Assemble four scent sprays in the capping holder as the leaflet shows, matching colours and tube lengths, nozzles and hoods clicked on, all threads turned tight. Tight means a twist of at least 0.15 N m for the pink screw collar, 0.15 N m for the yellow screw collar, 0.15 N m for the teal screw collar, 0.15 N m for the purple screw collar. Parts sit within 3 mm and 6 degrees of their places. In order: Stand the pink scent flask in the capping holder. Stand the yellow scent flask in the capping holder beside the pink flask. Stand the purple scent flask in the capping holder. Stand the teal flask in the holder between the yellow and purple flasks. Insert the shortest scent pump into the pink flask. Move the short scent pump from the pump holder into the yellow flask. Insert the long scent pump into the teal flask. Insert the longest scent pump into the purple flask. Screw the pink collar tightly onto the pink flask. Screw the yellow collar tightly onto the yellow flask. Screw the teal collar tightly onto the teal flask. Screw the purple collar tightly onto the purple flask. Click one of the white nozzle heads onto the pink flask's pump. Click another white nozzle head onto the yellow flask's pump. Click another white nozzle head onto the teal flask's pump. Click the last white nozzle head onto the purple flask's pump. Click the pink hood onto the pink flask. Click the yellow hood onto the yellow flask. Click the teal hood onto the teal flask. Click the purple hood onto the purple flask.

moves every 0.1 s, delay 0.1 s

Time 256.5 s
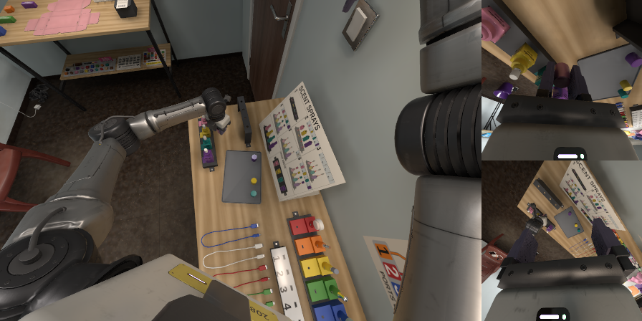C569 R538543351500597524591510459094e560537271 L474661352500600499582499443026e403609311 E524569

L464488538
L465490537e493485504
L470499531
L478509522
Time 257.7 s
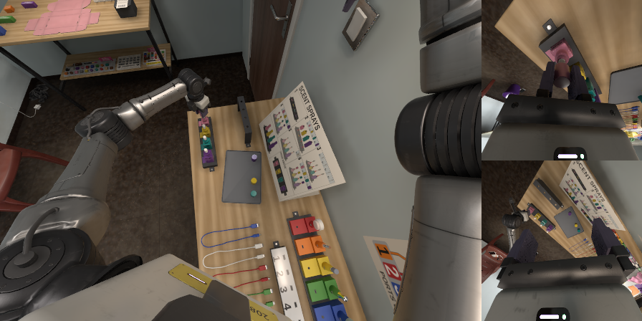C569 R538543351500597524591510459094e560537271 L453662374500600500582500443026e400604312 E524569

L502508501493500506500
L502509501492500506500
L501509501494500504500
L500507501496500503500
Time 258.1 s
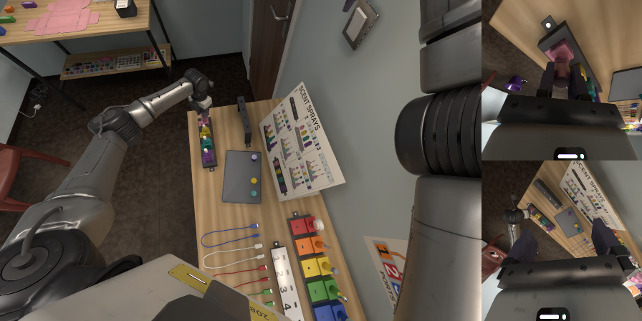C569 R538543351500597524591510459094e560537271 L453665374493599490582500443026e407604315 E524569

L500505500
L500504500
L500503500
L500502500501500499500
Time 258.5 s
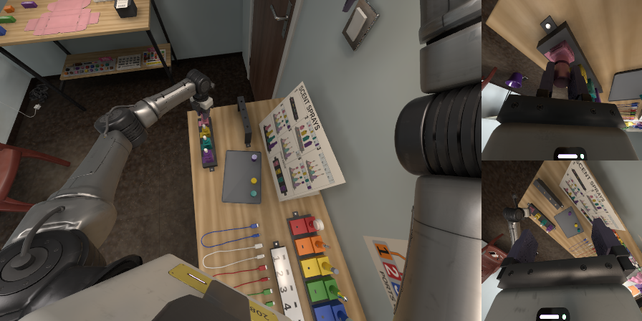C569 R538543351500597524591510459094e560537271 L453667374491599487582500443026e411605315 E524569

L499502499506500495500
L499502498511500492500
L498502498510500494500
L499502498
